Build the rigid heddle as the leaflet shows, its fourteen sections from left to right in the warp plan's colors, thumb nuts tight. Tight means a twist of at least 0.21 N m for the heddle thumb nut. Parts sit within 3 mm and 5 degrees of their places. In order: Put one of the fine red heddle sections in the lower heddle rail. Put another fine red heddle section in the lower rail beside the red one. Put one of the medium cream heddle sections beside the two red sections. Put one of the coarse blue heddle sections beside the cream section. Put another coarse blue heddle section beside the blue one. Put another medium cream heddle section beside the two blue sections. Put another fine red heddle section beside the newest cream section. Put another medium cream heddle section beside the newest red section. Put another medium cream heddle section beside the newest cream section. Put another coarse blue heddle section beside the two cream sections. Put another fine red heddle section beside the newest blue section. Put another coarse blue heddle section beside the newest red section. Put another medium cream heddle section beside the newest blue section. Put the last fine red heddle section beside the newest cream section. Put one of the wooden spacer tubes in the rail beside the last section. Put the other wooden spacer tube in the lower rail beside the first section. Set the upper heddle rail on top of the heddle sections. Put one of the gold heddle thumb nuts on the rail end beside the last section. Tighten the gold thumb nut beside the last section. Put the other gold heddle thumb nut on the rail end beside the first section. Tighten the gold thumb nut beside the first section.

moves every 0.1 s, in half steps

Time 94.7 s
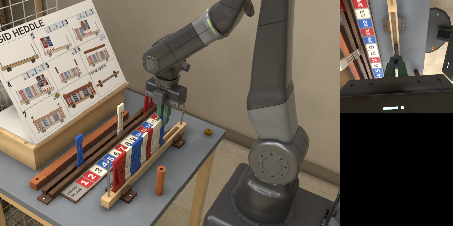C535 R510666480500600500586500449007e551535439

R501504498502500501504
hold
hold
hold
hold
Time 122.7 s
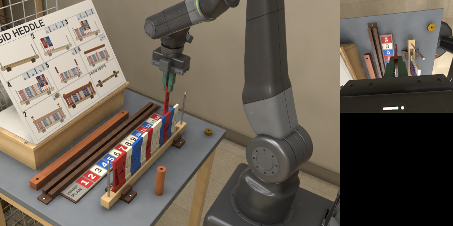C535 R514659516500600500586500449007e548539455

R539506423
R542508445
R539506464
R529504479
R513502491
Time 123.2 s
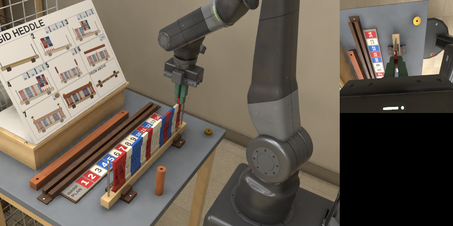C535 R523661502500600500586500449007e555535447

hold
hold
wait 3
R499502497
R498504495
R498508495
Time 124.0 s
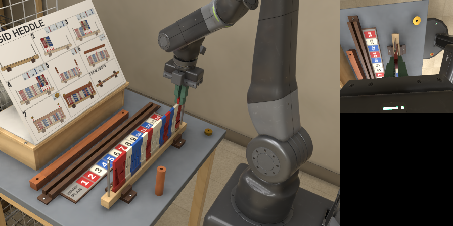C535 R523662502500600500586500449007e555535447

R500510496
R501510498
R500510500
R500510500
R503510499
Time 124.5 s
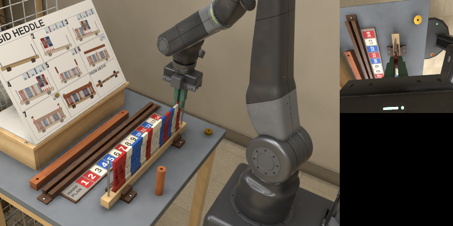C535 R523664502500600500586500449007e553536449

R503506499502500501510
R501504498500500500504
R499502497500500500500
hold
hold
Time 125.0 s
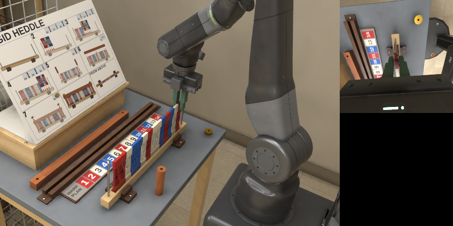C535 R523666501500600500586500449012e552536449

hold
hold
hold
hold
hold
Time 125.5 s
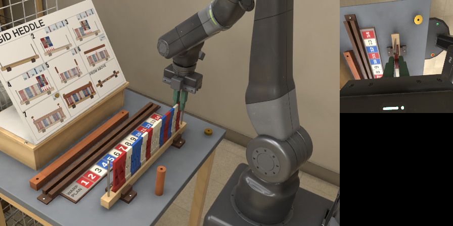C535 R523666501500600500586500449011e552536449

R501476498
R500452500500500500511
R498430504
R493422510
R477440527496500503500
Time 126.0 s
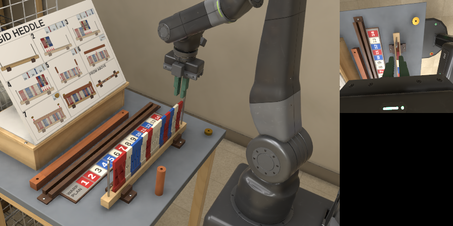C535 R522655502500600500586500449011e559533443

R462470544494500504532
R447502565491500504500
R436520577490500506500
R432530585490500506500
R433532583490500506500
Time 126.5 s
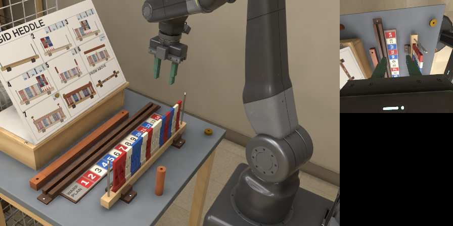C535 R510652518496600493586500449046e547540458

R434530581490500506500
R431530582490500506500
R431530582492500507500
R432530580492500507500
R434528581492500507500
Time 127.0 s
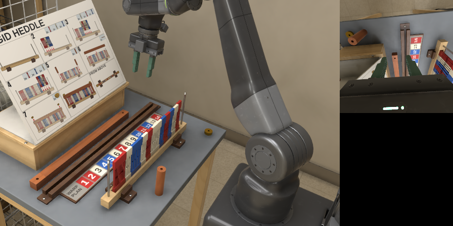C535 R489661543490598483586499449046e532558480

R434528581489500508500
R435528579489500508500
R437528576492502507500
R450520558495502506500
R467512539
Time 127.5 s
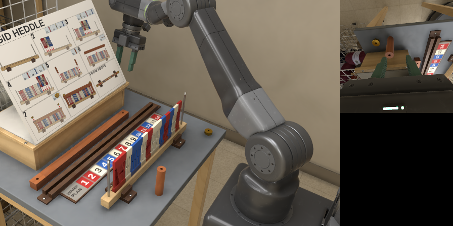C535 R473669563485595474586499449046e522584499

R484504519499500502500
hold
hold
hold
hold
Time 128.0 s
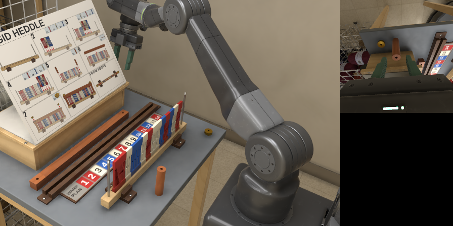C535 R471669566485595473586500449046e520588501

R498510495
R496522491
R496532487
R494536486
R496532487
